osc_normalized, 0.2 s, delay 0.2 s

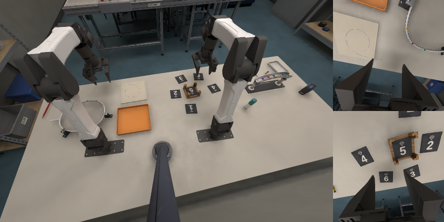R 399 -297 126, 3 1 -100, -6 100 1, 75. L 399 295 135, 4 -1 -100, -11 99 -1, 75. Camera -96 -8 627, 47 -6 -88, -12 -99 0

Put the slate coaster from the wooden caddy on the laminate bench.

[-0.058, 0.098, -0.041, -0.007, -0.002, 0.012, -1.00, 0.000, 0.000, 0.000, 0.000, 0.000, 0.000, -1.00]
